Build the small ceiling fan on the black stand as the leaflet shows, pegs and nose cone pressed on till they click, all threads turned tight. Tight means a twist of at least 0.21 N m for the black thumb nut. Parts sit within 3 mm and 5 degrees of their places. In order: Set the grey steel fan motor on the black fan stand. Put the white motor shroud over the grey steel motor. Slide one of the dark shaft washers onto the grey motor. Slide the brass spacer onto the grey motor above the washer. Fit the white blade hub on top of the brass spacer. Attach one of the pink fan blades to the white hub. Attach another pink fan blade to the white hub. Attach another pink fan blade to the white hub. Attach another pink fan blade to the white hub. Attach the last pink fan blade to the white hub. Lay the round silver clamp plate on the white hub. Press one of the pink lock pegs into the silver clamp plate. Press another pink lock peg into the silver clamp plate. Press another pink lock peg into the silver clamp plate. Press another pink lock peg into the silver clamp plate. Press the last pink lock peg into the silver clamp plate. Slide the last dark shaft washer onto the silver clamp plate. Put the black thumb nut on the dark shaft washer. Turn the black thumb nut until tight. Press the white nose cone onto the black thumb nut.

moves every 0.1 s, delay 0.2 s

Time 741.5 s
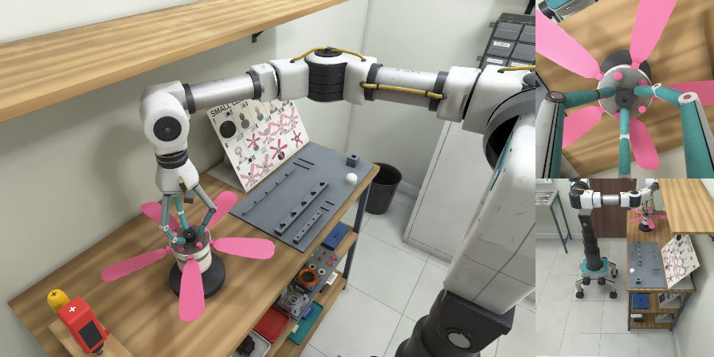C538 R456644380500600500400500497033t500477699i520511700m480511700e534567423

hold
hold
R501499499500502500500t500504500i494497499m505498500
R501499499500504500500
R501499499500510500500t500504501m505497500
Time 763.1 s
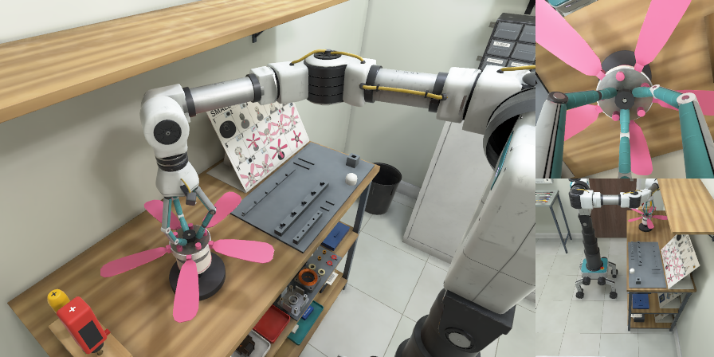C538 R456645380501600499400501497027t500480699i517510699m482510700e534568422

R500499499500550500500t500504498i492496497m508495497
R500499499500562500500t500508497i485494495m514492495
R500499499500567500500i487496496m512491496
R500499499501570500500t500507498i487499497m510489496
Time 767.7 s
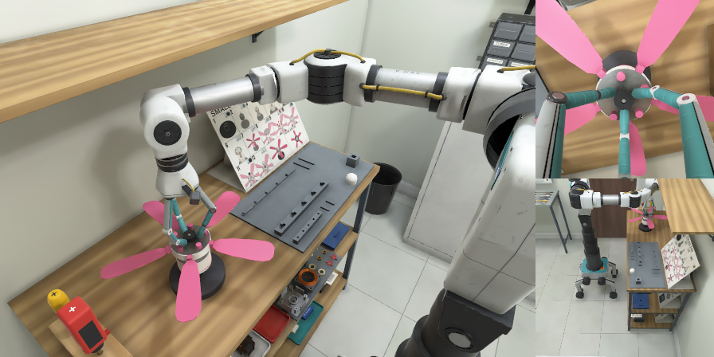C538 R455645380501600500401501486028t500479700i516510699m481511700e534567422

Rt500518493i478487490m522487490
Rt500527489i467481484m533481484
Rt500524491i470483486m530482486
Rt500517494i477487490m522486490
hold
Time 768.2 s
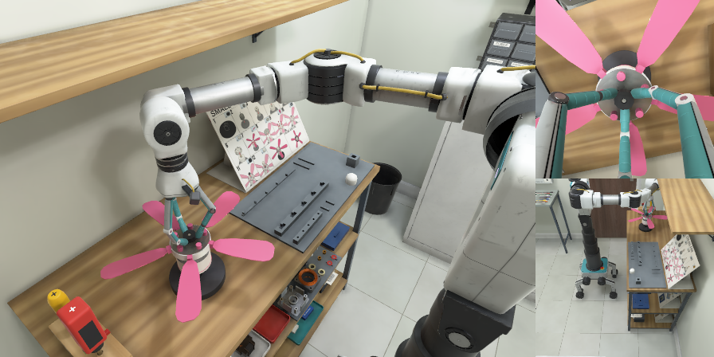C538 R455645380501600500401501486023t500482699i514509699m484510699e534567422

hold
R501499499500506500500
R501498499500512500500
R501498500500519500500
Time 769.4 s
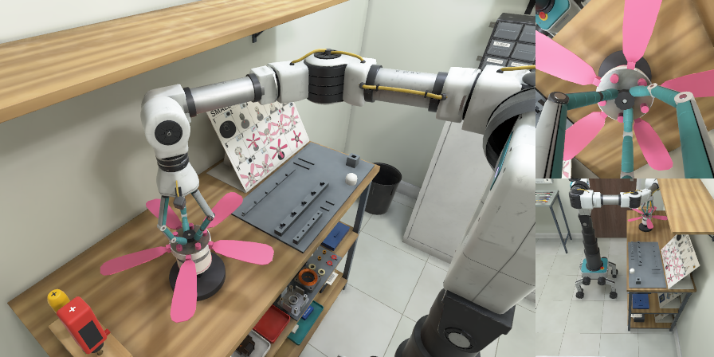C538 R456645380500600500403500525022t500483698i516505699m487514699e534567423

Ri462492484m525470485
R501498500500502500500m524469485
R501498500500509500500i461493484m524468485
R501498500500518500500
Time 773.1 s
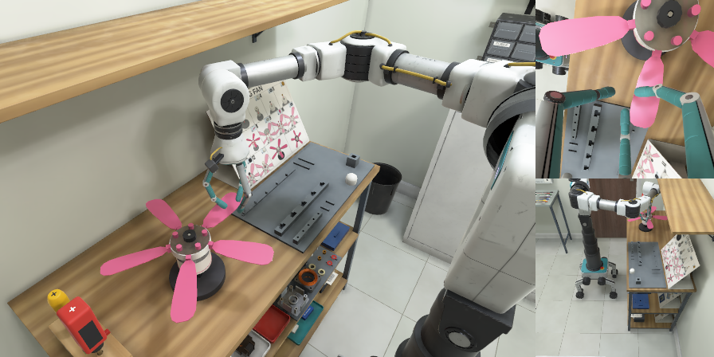C538 R485641406499600500443500582034t500476699i520512699m480512699e565565454

R564508550500523499500
R564512550500523499500
R563515550500523499500
R563517550501523499500e577503514
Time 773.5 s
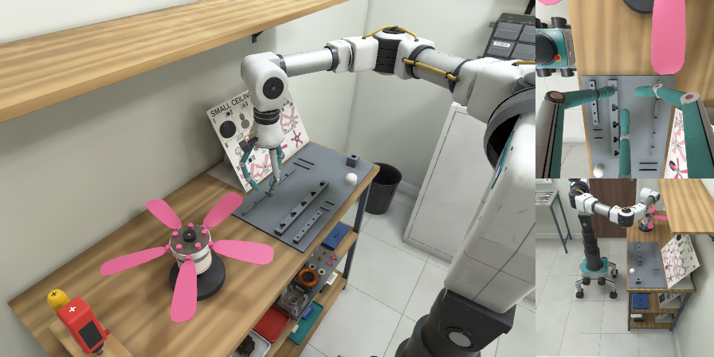C538 R502642421499600499462500593034t500476700i520512699m480512699e582566462

R562518550501523499500e576502509
R563518550500523499500e576501504
R563517550500523499500
R563517550500523499500
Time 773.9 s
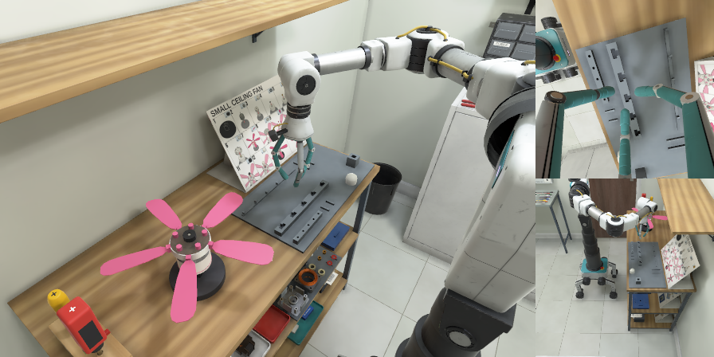C538 R522647438499600500487500599034t500476700i520512699m480512699e606567468

R563517550501522500500
R562517550501523500500
R563517550501523500500
R562518550500522500500
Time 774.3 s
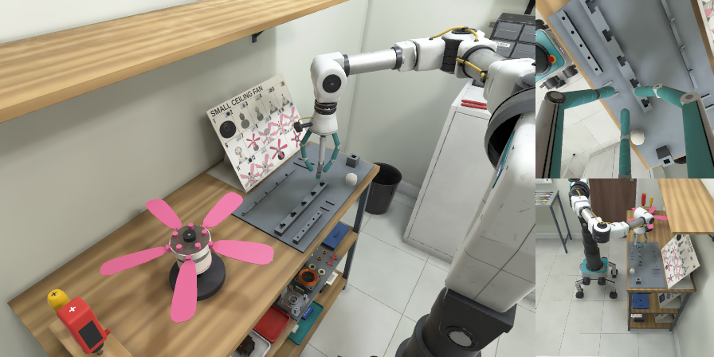C538 R542653455500600499512501599034t500476700i520512699m480512699e629568468

R558522546500519499500
R552528541500515499500
R541529532
R530527522501505500500
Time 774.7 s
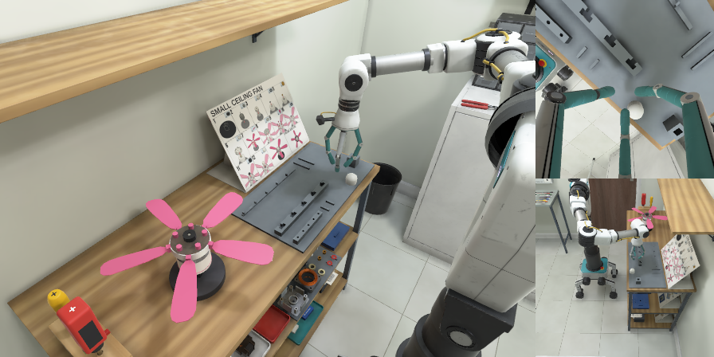C538 R561660471500600499536501593034t500476700i520512699m480512699e648568463

R517518513
hold
R503503501
hold
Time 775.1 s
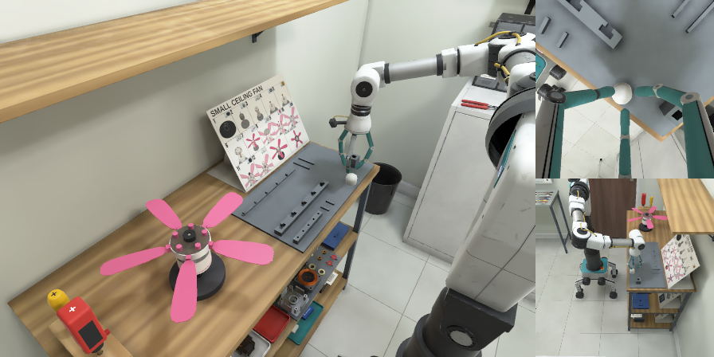C538 R572669481500600500543500590035t500476700i520512699m480512699e655568460

hold
hold
hold
hold
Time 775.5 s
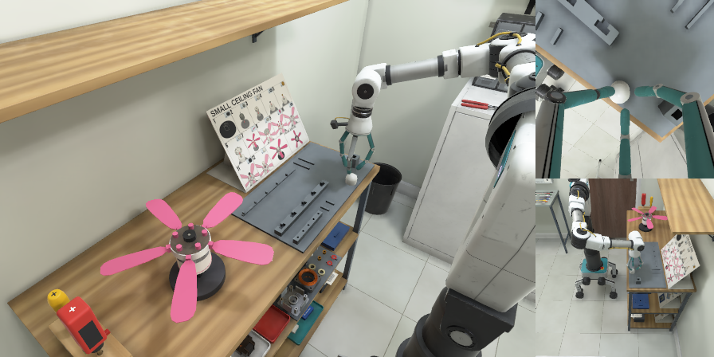C538 R573670481500600500543500590035t500476700i520512699m480512699e655568460

hold
R499498498
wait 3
R503502495t500498500i502501501m498501500
R505506491500501500500t500493500i507503501m494503500
R506513491m494503500
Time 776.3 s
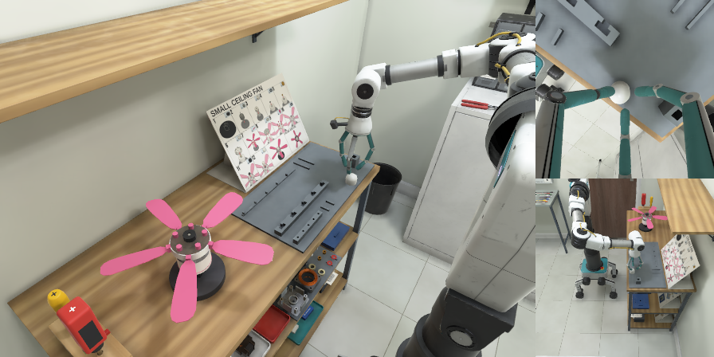C538 R573670481500600500543500590036t500476700i521513699m479513699e655568460

R504517493i504502500
R502520496
R501520497
R500514498
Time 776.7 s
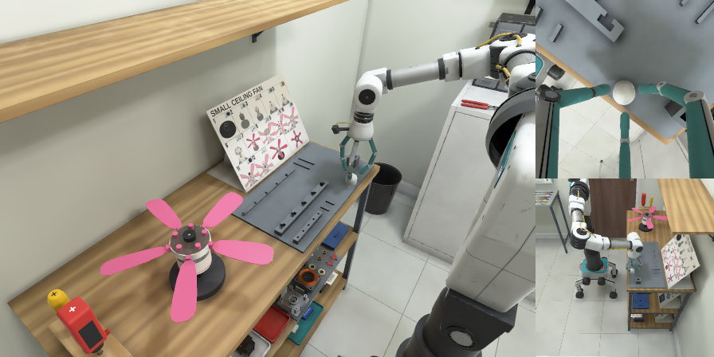C538 R574675479500600500544500590049t500469700i527515700m474516699e655569460

hold
hold
hold
hold
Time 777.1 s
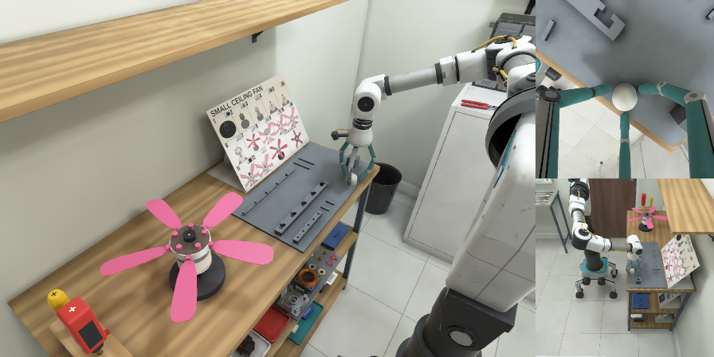C538 R574679479500600500544500590049t500469700i527515700m473516699e654570461

Rt500503500i497498500m502498500
Rt500505500i495497500m504497500
Rt500505500i495497500
Rt500505500i495497500m504498500
Rt500505500i495497500m504498500
Rt500501500i499500500m504498500
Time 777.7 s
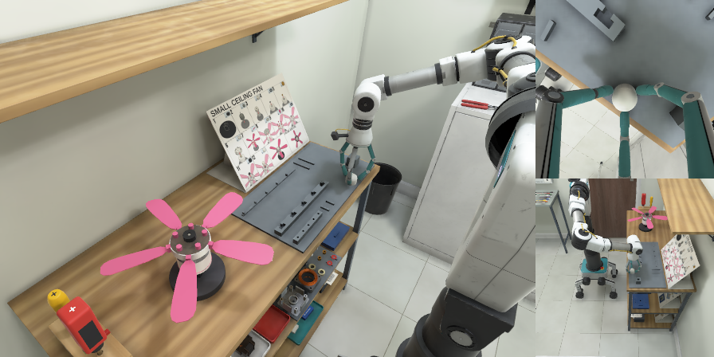C538 R574679479500600500544500590039t500474700i522513700m477513699e654570461

Rt500504499i494497498m505497499
Rt500511497i486492495m513493496
Rt500515495i481489493m518490493
hold
hold
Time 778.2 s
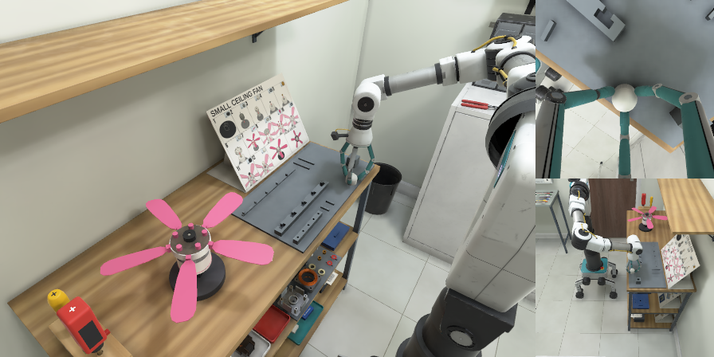C538 R574679479500600500544500590034t500477699i520512699m479512700e654570461

Ri481489493m517489494
hold
hold
R500489498
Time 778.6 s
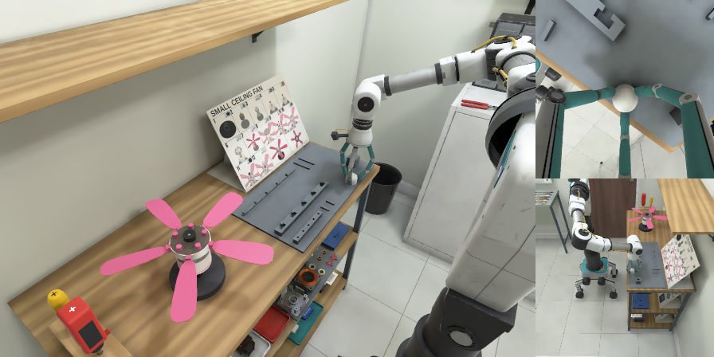C538 R574679479500600500544500590033t500478699i520512699m479512699e654570461

R499478497
R490466491
R479460481i482489494m518491494e493491504
R462461469500499499500e480496509
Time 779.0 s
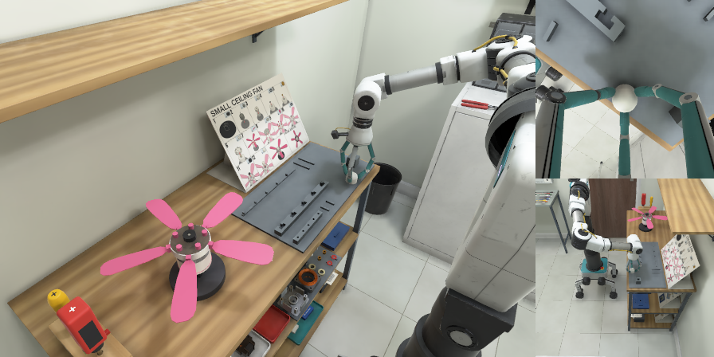C538 R574675478500600500544500590033t500478699i519512699m479512699e655569460

R449465459500498499500e466499514
R441469452e453500517
R438471449500498500500e447502516
R437471447500498500500e441500515
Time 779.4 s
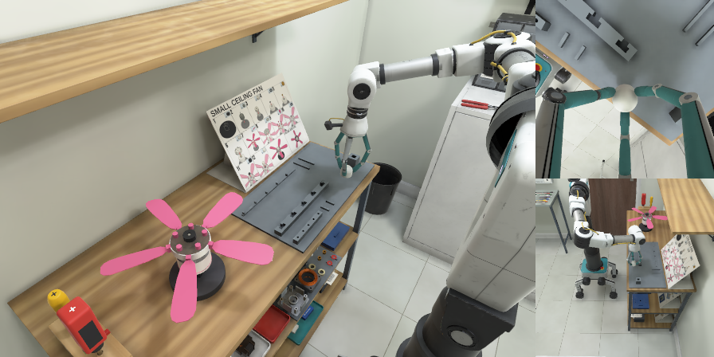C538 R565665471500600500543500590033t500478699i520512699m479512699e650568462

R437471447500498500500
R437471447500497500500
R437471447
R437471448499498500500i481489493m518489493
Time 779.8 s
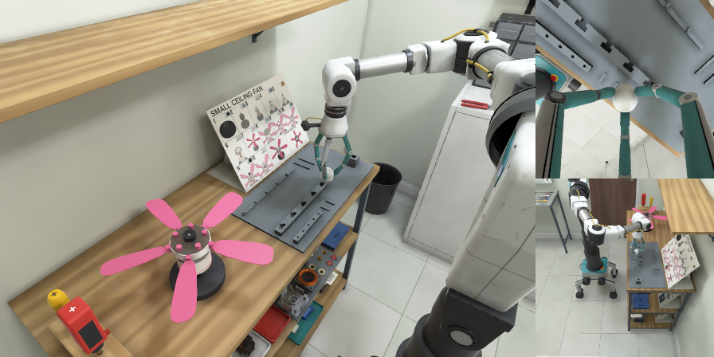C538 R545656455500600500541500591033t500478699i520511699m479512699e631568467

R437472447499498500500
R437472448500498500500e427493493
R437472447500497501500e426489488
R437473447
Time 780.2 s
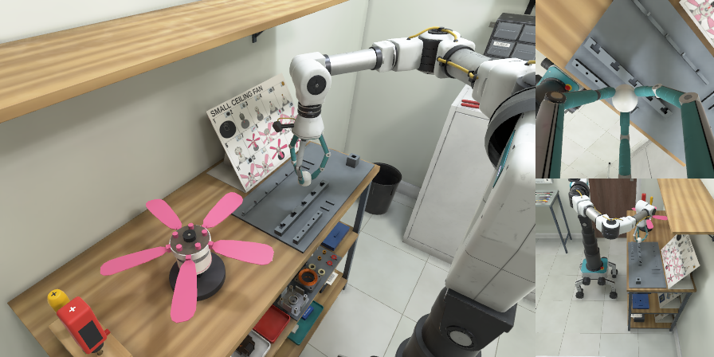C538 R525647438501600500539500592033t500478699i520511699m479512699e608568468

R436477447500498501500
R435483446500498500500
R434490446500498500500
R434495445500498500500
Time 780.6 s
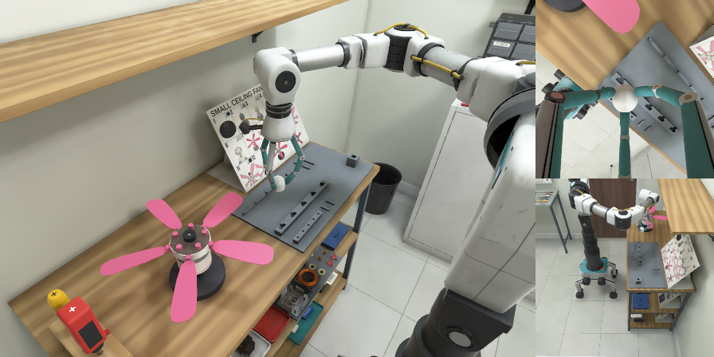C538 R505639422500600500537500593033t500478699i520511699m479512699e583564463

R434498444500498501500
R434499444500498501500
R434499445500497501500t500514496i478488492m521489493
R436499447t500515496
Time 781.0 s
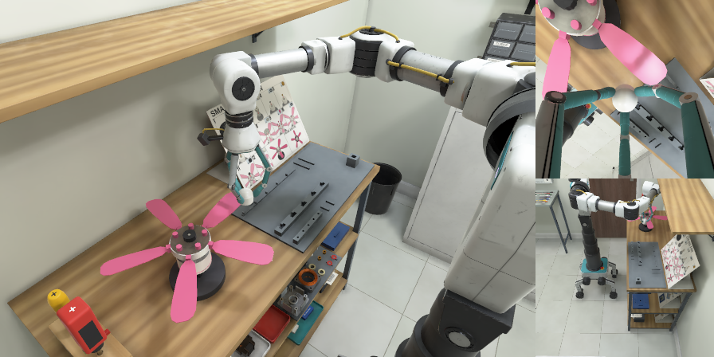C538 R484637405501600499535500594033t500478699i520511699m479512699e560564450

R441500450
R453501459501498502500
R467503470
R481502483
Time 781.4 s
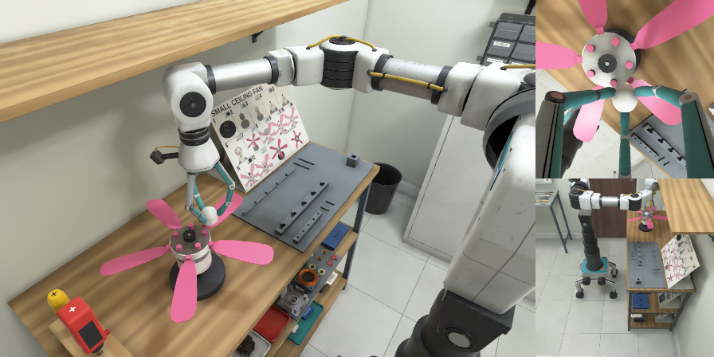C538 R464637388502600499532500595033t500478699i520512699m480512699e540564432

R491501492500500501500
hold
hold
hold
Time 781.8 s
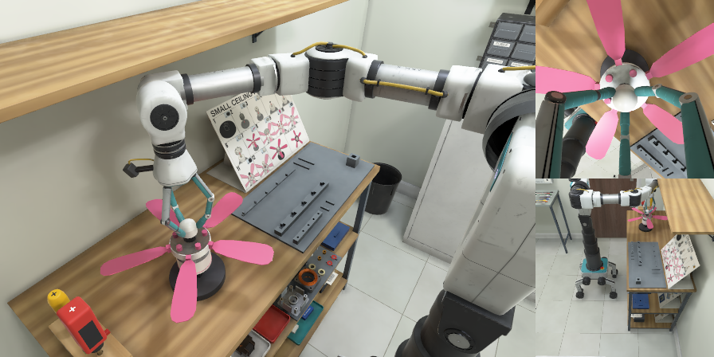C538 R455638380500600500531500595033t500478699i520512699m480512699e534564423

hold
R501500498501500500500t500523492i467482486m532482486
R501501498502500500500t500530489i459478480m540478481
R501502497i459477479m540477480
R501502497i459477479m541477480
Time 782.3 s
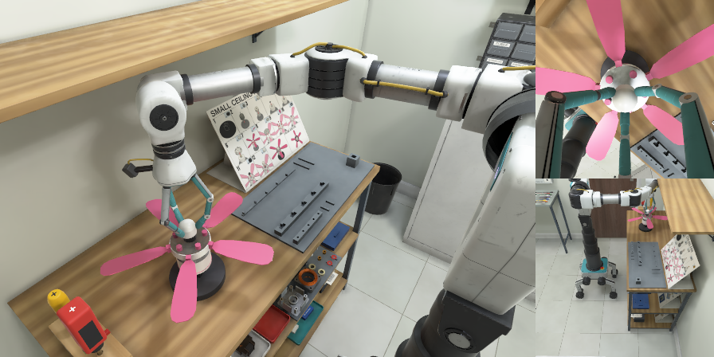C538 R455638380500600500531500595032t500479698i519512699m480512699e534565423

R501503498
R501504499
R501504499
R501504499
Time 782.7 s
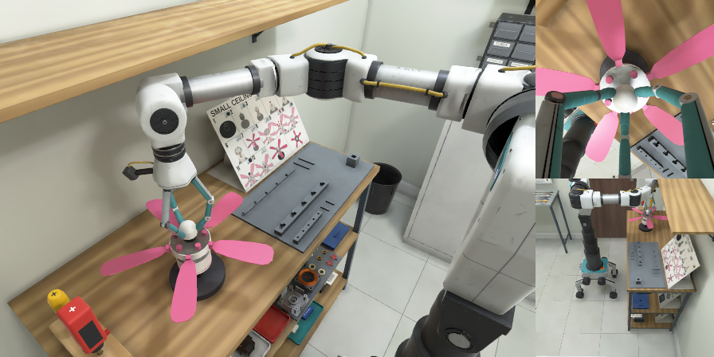C538 R455639380500600501531499595031t500479698i519512699m480512699e533565422

R500504498
R500505498
R500506498
R500507499
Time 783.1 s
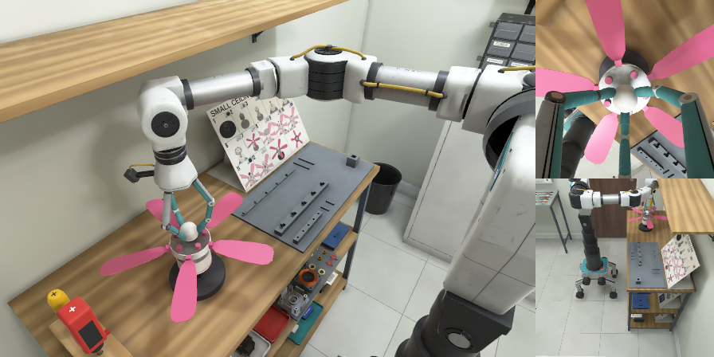C538 R455641380500600501531499595031t500479698i519512699m480512699e534565422

R501506499
hold
hold
hold
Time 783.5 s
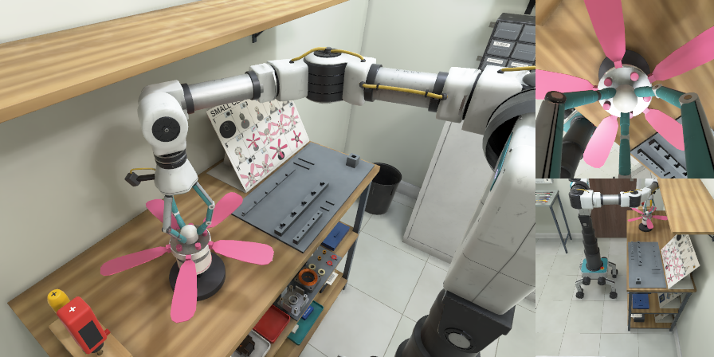C538 R455643380500600501531499595031t500479698i519512699m480512699e533567422

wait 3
R501500499
hold
Rm542478479
hold
hold
R500501499
R500504499
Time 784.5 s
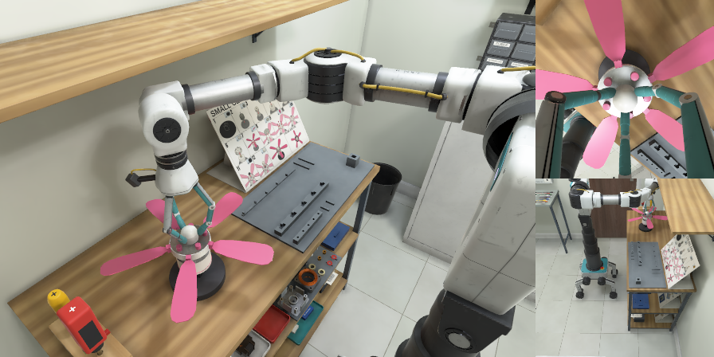C538 R455644380500600501531499595031t500479698i519511699m480512698e534567422

R500506499
R501508499i458478479m541478480
R501510499
R500512499
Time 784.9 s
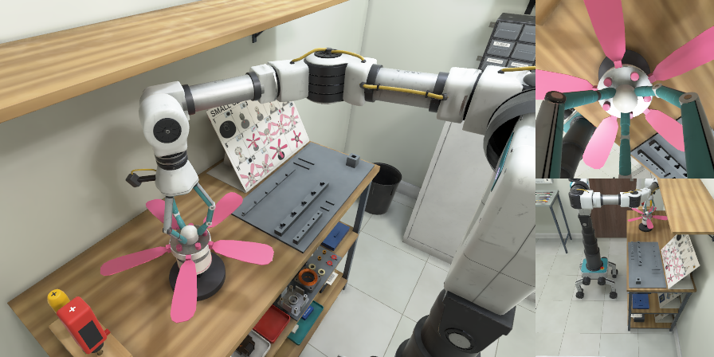C538 R455644380500600501531499595031t500479698i519511699m480512698e534567422

R500514499
R500516499t500530488i460477480m539477481
R501517499
R501519500
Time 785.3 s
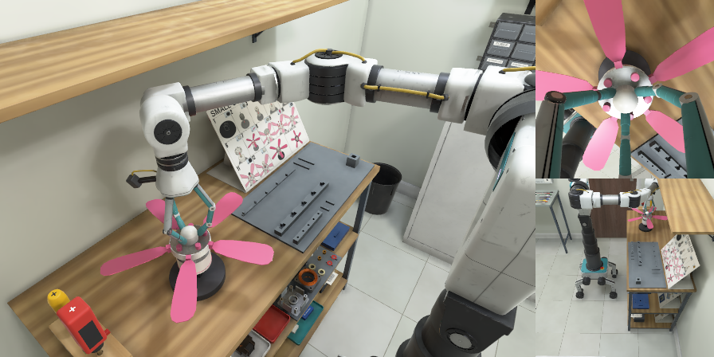C538 R455644380500600501531499595031t500480698i520511698m480513698e533568422

R501518500
hold
hold
hold
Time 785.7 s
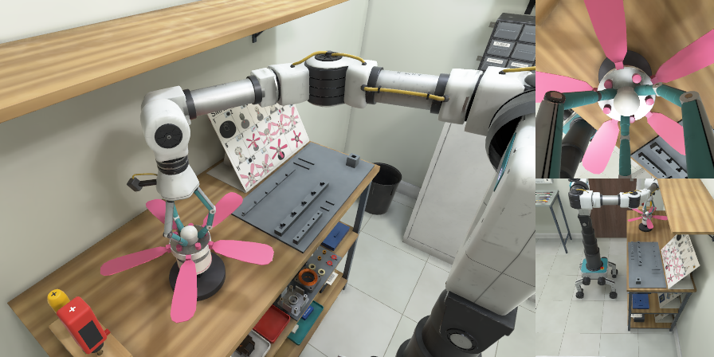C538 R455646380500600501531499595031t500481697i521510698m480512698e533569421

R499500499500500500500
hold
hold
hold
R500499498
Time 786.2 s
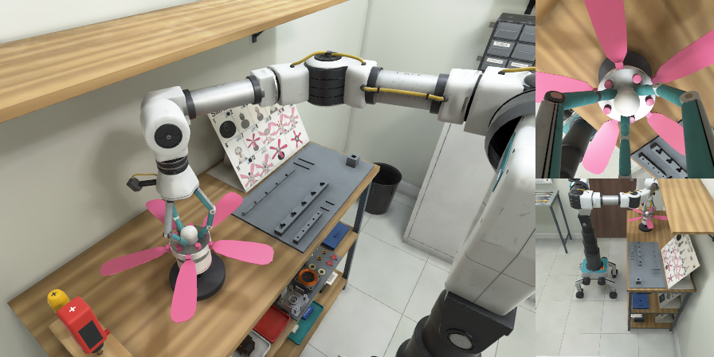C538 R455646380500600501531499595031t500481696i521510699m480512698e533568422

hold
hold
hold
hold
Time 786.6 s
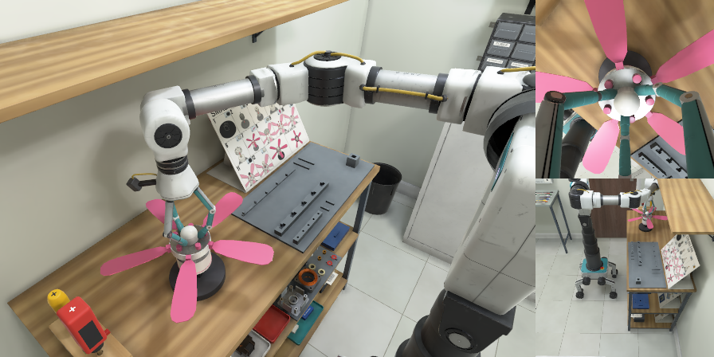C538 R455646380500600501531499595031t500481696i521510699m480512698e533568422

hold
R500499499
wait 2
R501507500500499499500t500518494i472485489m527484490
R501513501t500504499i493496499m507496499
R501514501t500499500i501500500m500501500
R501513501501500499500t500499500i501501500m499501500
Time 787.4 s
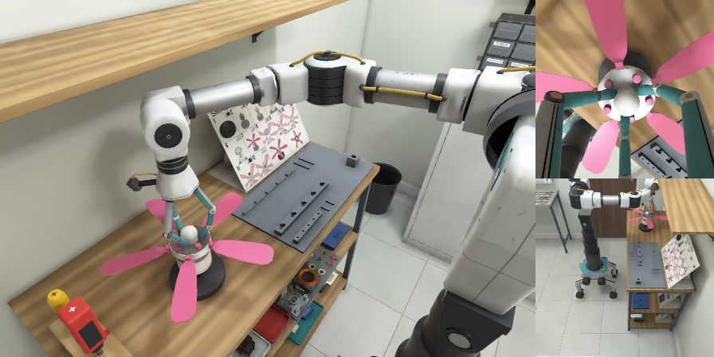C538 R455646380500600501531499595032t500481696i521510699m479512698e533568422

Rt500498500i501501500m498501500
R500511501501500499500t500498501i502502501m497502501
Rt500498500
R500509501500501499500t500498501m496503502
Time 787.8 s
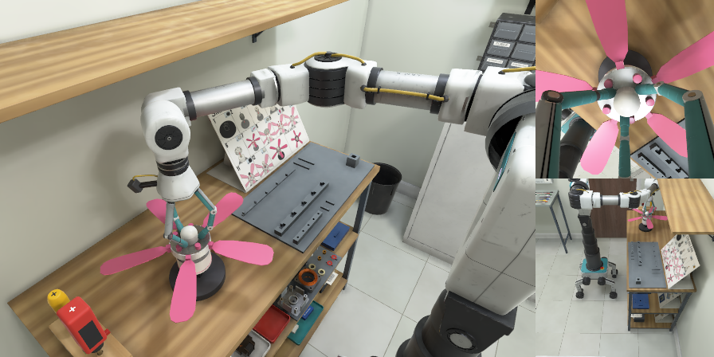C538 R455647380500600501531499595034t500478696i523510697m479512697e533569421

R500502501m496504502
R500493500i503504503m495505503
R503478499t500498500
R508465497t500498500m495505502
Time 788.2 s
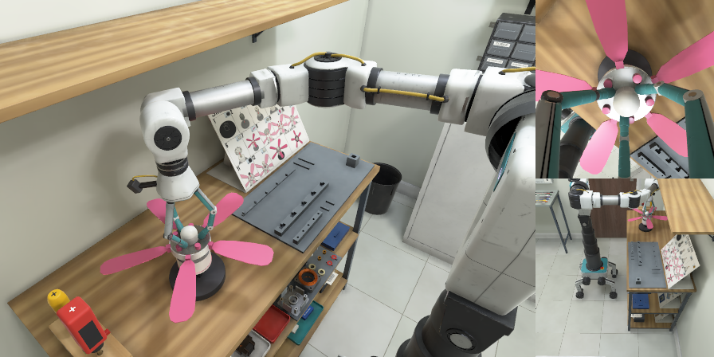C538 R455647380501600501531498595035t500478697i524510697m478512697e533569421

R523464491i500500501m497504500
R539474484i500499499m501500499
R551487479t500498501i500500499m502498499
R557494477t500496502m501498500
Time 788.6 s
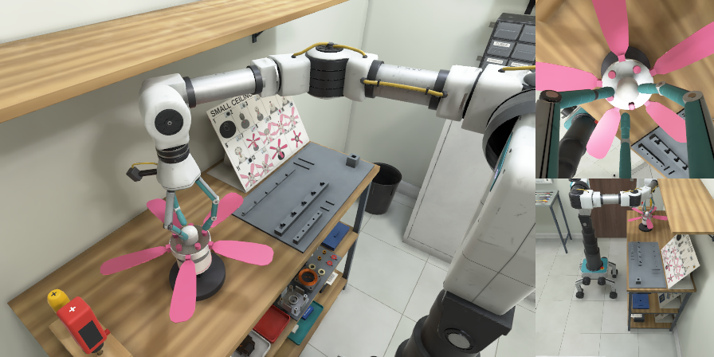C538 R459638379501600501531499595044t500476697i526514700m473517700e534565423

R560498475t500496502i500501500
R560499475t500497501i500501500
R561499474
R560499475
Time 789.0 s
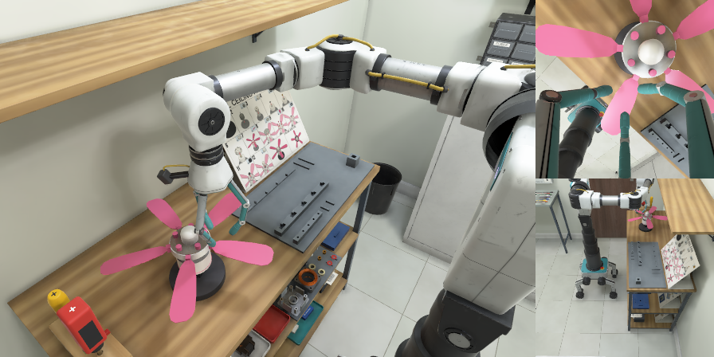C538 R479636371500600502531499595045t500471699i526514699m474515699e541563434

R559499475
R555499477
R546500480
R535500485
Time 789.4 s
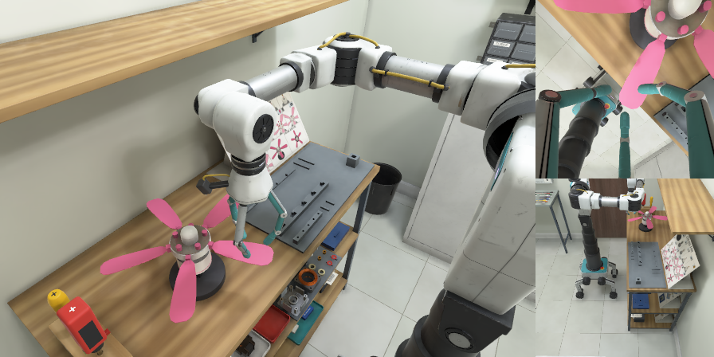C538 R495636365500600501531499595046t500471699i526515699m474515699e545563437

R521500491
R511499495
R504499497
hold
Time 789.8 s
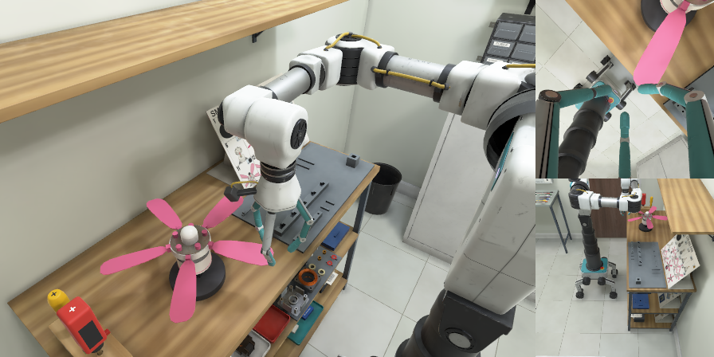C538 R506636361500600501531499595046t500471699i526515699m474515699e546564439

hold
hold
hold
hold
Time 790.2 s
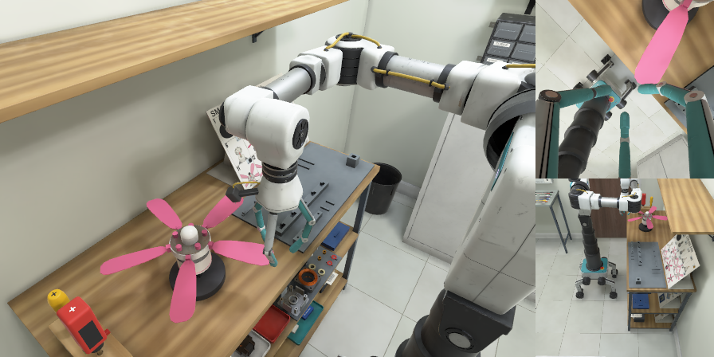C538 R507636361501600501531499595046t500471699i526515699m474515699e546564439

hold
hold
hold
hold
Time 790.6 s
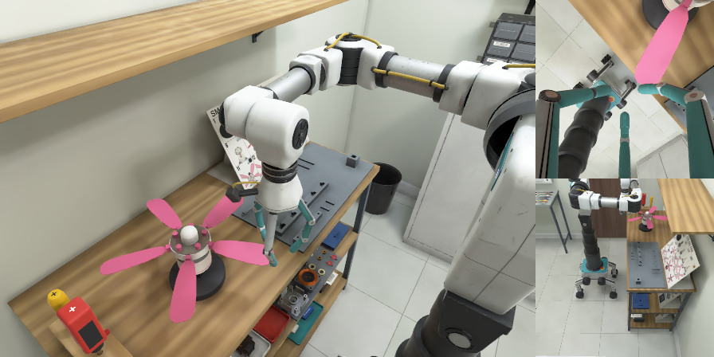C538 R507636361501600501531499595046t500471699i526515699m474515699e546564439

done
